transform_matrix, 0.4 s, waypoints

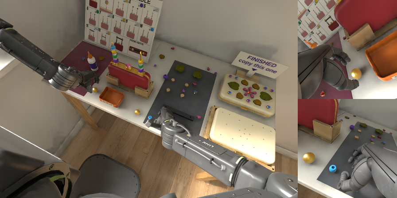R 413 -166 22, 0 42 -91, 100 0 0, 17, tips 14 19 90, 14 60 91, 5 36 61, -9 33 55, -18 33 49. L 426 165 41, -1 0 -100, -99 -17 1, 45, tips 13 -11 104, 20 -68 105, 6 -68 105, -8 -34 55, -18 -33 50. Base. Camera 149 -220 644, 47 17 -87, 41 -91 4
right matrix: 0.005 1.000 0.000 0.413 0.907 -0.005 0.421 -0.166 0.421 -0.002 -0.907 0.022; gripper: 0.017; thumb: 0.014 0.019 0.090; index: 0.014 0.060 0.091; middle: 0.005 0.036 0.061; ring: -0.009 0.033 0.055; little: -0.018 0.033 0.049
left matrix: 0.169 -0.986 -0.008 0.426 -0.986 -0.169 -0.001 0.165 0.000 0.008 -1.000 0.041; gripper: 0.045; thumb: 0.013 -0.011 0.104; index: 0.020 -0.068 0.105; middle: 0.006 -0.068 0.105; ring: -0.008 -0.034 0.055; little: -0.018 -0.033 0.050
base: 0.000 0.000 0.000

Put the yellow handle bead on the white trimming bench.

right matrix: 0.003 1.000 0.000 0.498 0.907 -0.003 0.421 -0.093 0.421 -0.001 -0.907 0.151; gripper: 0.020; thumb: 0.014 0.016 0.090; index: 0.013 0.062 0.092; middle: 0.005 0.036 0.062; ring: -0.009 0.033 0.056; little: -0.017 0.033 0.050
left matrix: 0.169 -0.986 -0.008 0.425 -0.986 -0.169 -0.002 0.165 0.001 0.008 -1.000 0.041; thumb: 0.013 -0.010 0.104; index: 0.020 -0.069 0.105; middle: 0.005 -0.069 0.105
